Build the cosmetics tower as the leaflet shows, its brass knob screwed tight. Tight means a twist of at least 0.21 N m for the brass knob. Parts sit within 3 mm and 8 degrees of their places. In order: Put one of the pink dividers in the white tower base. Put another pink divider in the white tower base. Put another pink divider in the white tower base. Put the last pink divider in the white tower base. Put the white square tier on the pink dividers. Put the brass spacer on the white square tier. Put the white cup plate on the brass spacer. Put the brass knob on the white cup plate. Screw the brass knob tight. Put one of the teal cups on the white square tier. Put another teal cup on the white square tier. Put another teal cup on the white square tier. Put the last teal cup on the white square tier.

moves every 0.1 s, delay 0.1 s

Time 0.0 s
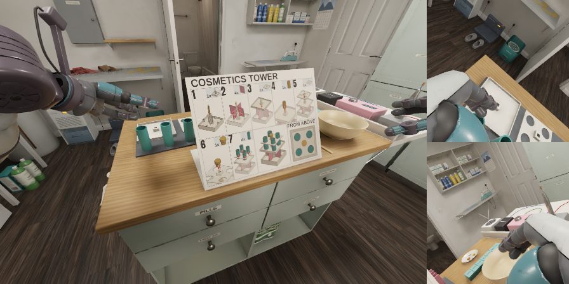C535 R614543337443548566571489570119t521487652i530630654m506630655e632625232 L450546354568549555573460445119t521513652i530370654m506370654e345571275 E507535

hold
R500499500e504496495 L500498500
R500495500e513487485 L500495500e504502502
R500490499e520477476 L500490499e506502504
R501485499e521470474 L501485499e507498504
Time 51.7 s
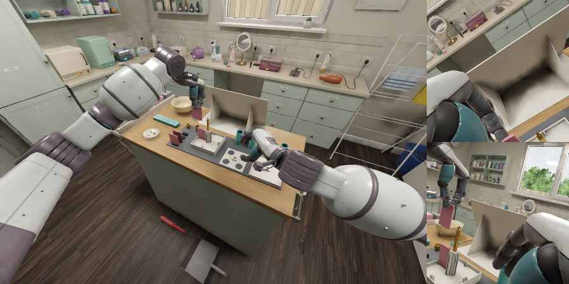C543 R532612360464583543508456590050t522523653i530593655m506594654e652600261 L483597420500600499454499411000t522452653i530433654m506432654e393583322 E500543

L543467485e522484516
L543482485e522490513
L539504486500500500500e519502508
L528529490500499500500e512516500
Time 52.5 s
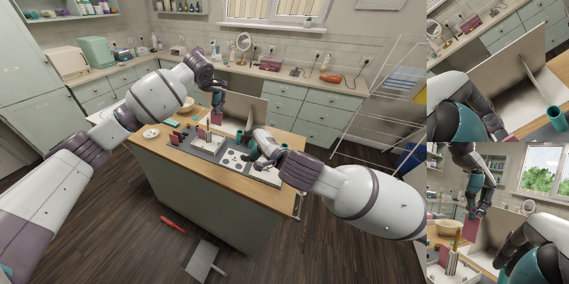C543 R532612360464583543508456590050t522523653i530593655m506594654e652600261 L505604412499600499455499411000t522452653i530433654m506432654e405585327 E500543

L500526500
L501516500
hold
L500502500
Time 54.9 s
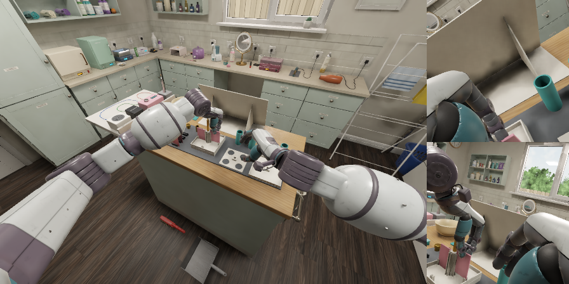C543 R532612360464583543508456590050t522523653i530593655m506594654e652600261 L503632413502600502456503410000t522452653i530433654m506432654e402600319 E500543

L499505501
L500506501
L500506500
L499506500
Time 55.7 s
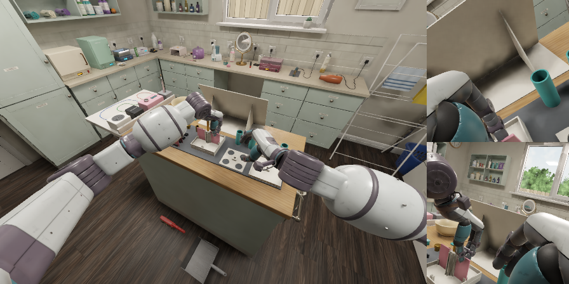C543 R532612360464583543508456590050t522523653i530593655m506594654e652600261 L503636413501600502456503410000t522452653i530433654m506432654e403602318 E500543

L499505500
L500500500
hold
hold
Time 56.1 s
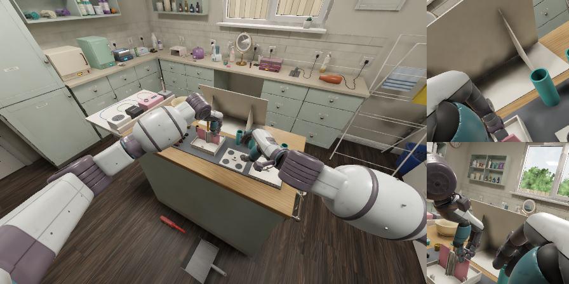C543 R532612360464583543508456590050t522523653i530593655m506594654e652600261 L503636413501600502456503410000t522452653i530433654m506432654e403602318 E500543

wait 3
Lt501493498i500505498m500502499
Lt500498500i500502500m500501500
Lt500501500i500499500m500499500
hold
Lt500501500i500499500m500499500
Lt500501500i500499500m500499500
Lt500503500i500497500m500497500
hold
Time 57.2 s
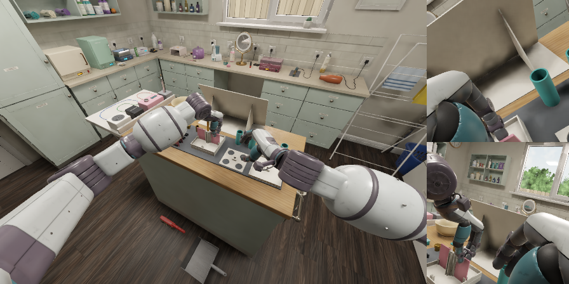C543 R532612360464583543508456590050t522523653i530593655m506594654e652600261 L504636412501600502456503410003t522454653i530431655m506430654e403602318 E500543

Li500497500
Lm500499500
Lt500501500i500498500
Lm500499500
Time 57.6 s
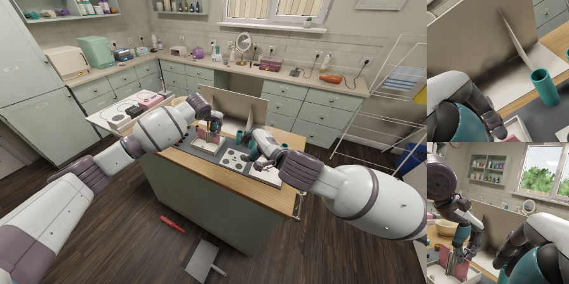C543 R532612360464583543508456590050t522523653i530593655m506594654e652600261 L504636412501600502456503410009t522457653i530427654m506427654e403602318 E500543

hold
L500499501
L500497501
L500489500
L500480499
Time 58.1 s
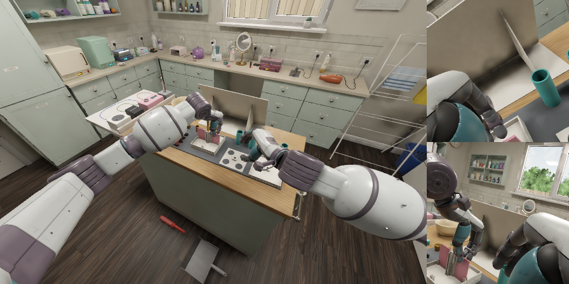C543 R532612360464583543508456590050t522523653i530593655m506594654e652600261 L504635413501600502456503410011t521457653i530426654m506427654e403602318 E500543

L500467500
L500458500
L500449500
L498445500e499473513
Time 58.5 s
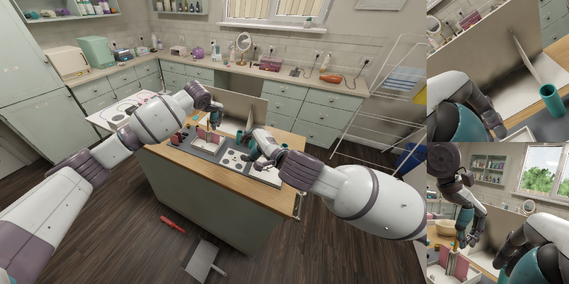C543 R532612360464583543508456590050t522523653i530594655m506594654e653600261 L503622413501600503456503410011t521457653i530426654m506426654e403598320 E500543

L490445503498500497500e494473510
L478453505496500494500
L460477508493501489500
L448500511491501486500
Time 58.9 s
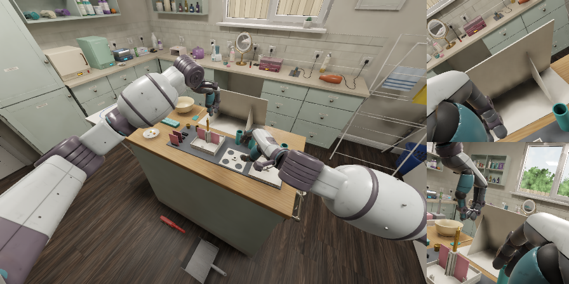C543 R532612360464582543508456590050t522523653i530593655m506594654e652600261 L498602414506600499456502410011t521457653i530426655m506426654e400588324 E500543

L442520513490500485500
L445528513491500485500
L448534512492500485500
L450535511492500486500
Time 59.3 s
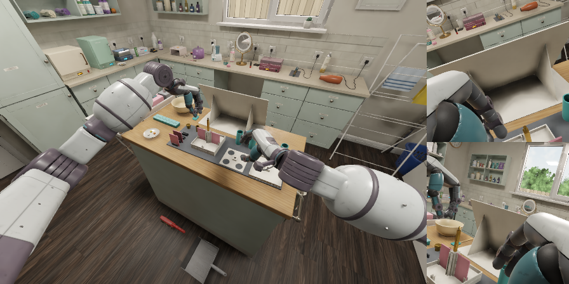C543 R532612360464583543508457590050t522523653i530593655m506594654e653600261 L477609418526596487455500411011t521457653i530426655m506426654e390593316 E500543

L450536510492500486500
L450535510492500486500
L452535510492500487500
L459532509493500489500
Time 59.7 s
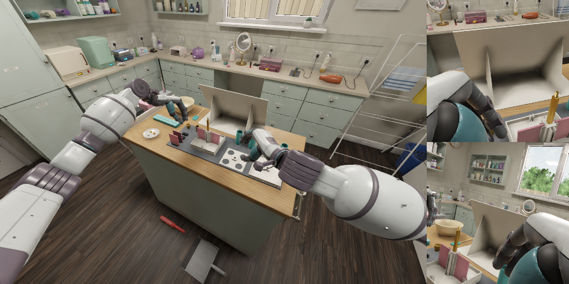C543 R532612360464583543508456590050t522523653i530593655m506594654e653600261 L458622422545586476455499411011t521457653i530426655m506426654e385600309 E500543

L473527506496500493500e501504498
L487521503498500497500
L496510501
hold
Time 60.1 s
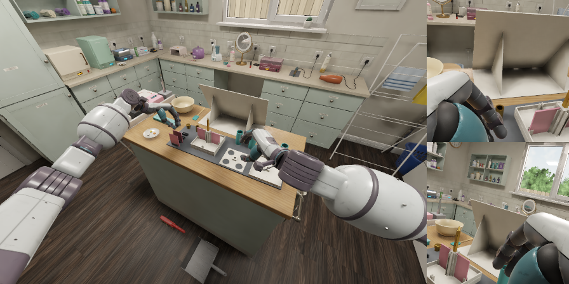C543 R532612360464583543508456590050t522523653i530593655m506594654e653600261 L448632424552580472454498411011t521457653i530426655m506426654e385602307 E500543

hold
hold
L499507501
L499513502
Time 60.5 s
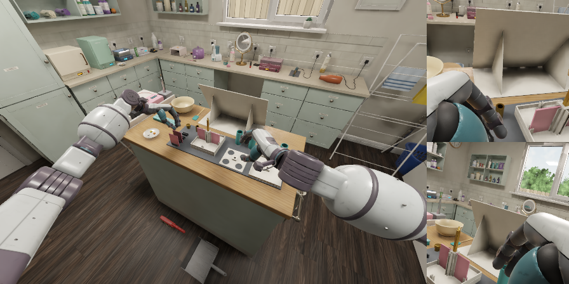C543 R532612360464583543508456590050t522523653i530593655m506594654e652600261 L448632424552581472454498411011t521457653i530426655m506426654e385602307 E500543

L500519502
L500519501
L500518500
L499515499
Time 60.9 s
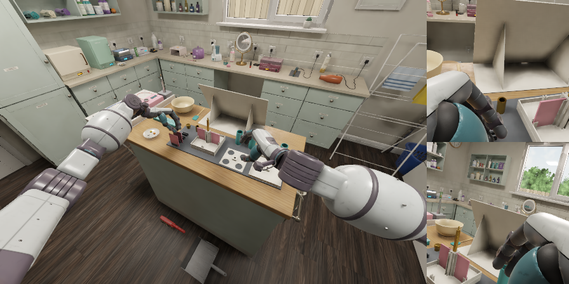C543 R532612360464583543508456590050t522523653i530593655m506594654e652600261 L448639424552581472454498411011t521457653i530426655m506426654e387604307 E500543

L500509500
hold
hold
hold
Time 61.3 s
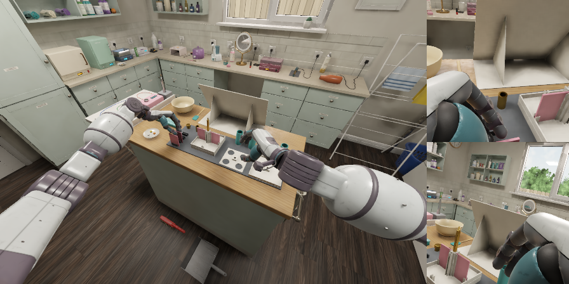C543 R532612360464583543508456590050t522523653i530593655m506594654e653600261 L448643424552581472454498411011t521457653i530426655m506426654e388606307 E500543

hold
Lt500497500i500503500m500502500
Lt500496500i500505500m500504500
hold
Lt500496500i500505500m500504500
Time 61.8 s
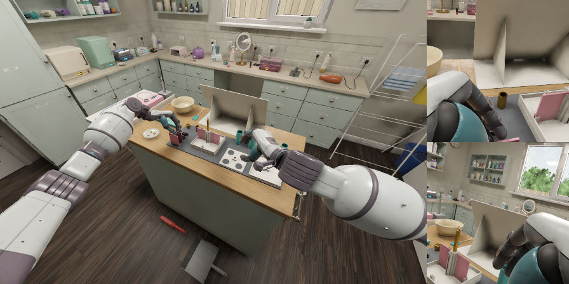C543 R532612360464583543508456590050t522523653i530593655m506594654e652600261 L448643424552581472454498411006t522455653i530429655m506428654e388606307 E500543

Li500505500m500504500
Lt500501500i500501500m500504500
L500496500t500498499i499502499m501500500
L500488500t501492497i499504498m500500499
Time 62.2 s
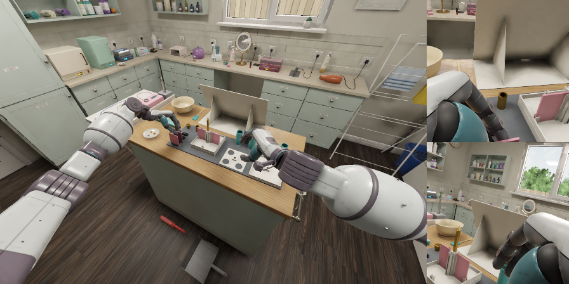C543 R532612360464583543508456590050t522523653i530593655m506594654e652600261 L448642424552581472454498411002t522454654i530432655m506432654e388606307 E500543

L503482498500497500500t501487496i499507497m500501498
L507482496500491500500m500503498
L512486492500485500500
L515487490501482500500i500507498
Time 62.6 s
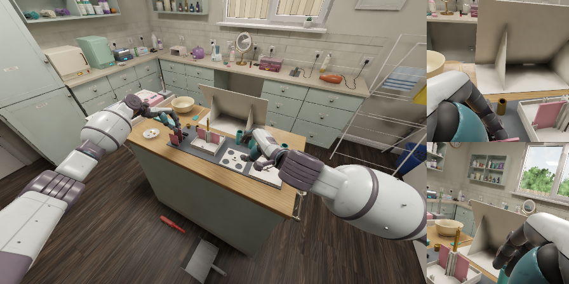C543 R532612360464583543508456590050t522523653i530594655m506594654e652600261 L450637424553581474459498409000t521452652i529433654m506431654e385605305 E500543

L517488489501480499500
L518489490501480499500
L518489490500480499500
L519489490500480500500
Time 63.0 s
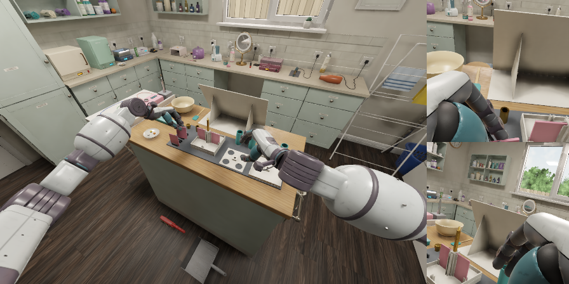C543 R532612360464583543508456590050t522523653i530593655m506594654e653600261 L456632421558581490485498401000t521452653i529433655m506431654e378609297 E500543

L518489490500479500500
L519489490501479500500
L520489490500480500500e507511496
L520490490500480500500
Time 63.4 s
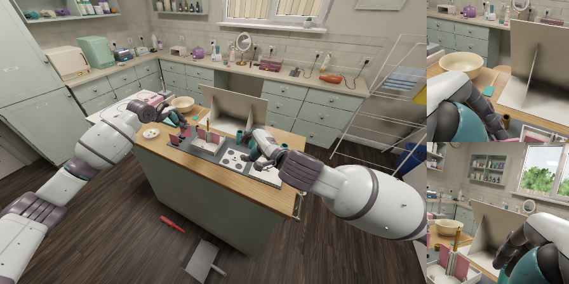C543 R532612360464583543508456590050t522523653i530593655m506594654e653600261 L463627417558581507514499401000t521452653i529433655m506431654e377612292 E500543

L520489490500480500500
L520490490500480500500
L520490491500479501500
L520489491500479501500
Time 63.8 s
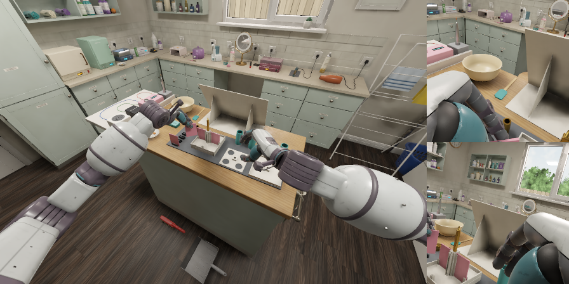C543 R532612360464583543508456590050t522523653i530593655m506594654e652600261 L470623414554581524541499409000t521452653i529433655m506431654e383618292 E500543

L521489491500479501500e532511515
L521489491499479501500e534508517
L521489491499479501500e538507519
L521489491499480501500e541506519
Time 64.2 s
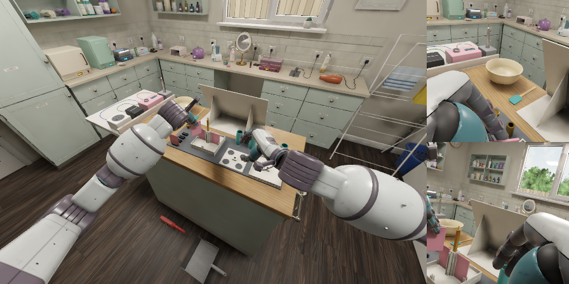C543 R532612360464583543508456590050t522523653i530593655m506594654e652600261 L478618411545580539566500425000t521452653i529433655m506431654e395623297 E500543

L521492491499480501500e541504519
L520491493499481501500
L517495494499484501500
L511504496499489501500
